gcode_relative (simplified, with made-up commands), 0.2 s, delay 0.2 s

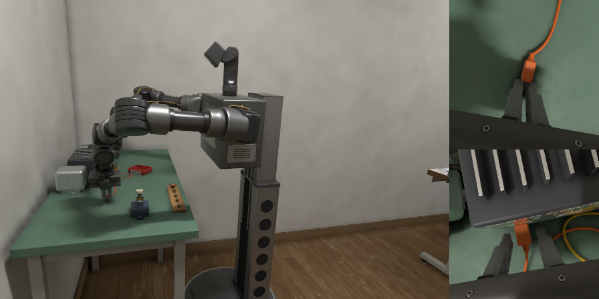R 598 -255 891, 44 0 -90, -1 -100 0, 36. L 551 46 864, 0 -26 -97, -100 1 0, 7. Base. Camera 434 1203 1362, -29 -93 -25, -96 28 5

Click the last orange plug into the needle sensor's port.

T1 G91 G1 X-12.7 Y-0.8 Z14.2 A0.2 B0.2 C0.2 S35.9
T2 G91 G1 X-0.2 Y-1.2 Z17.8 A0.1 B0.0 C-0.2 S0.0
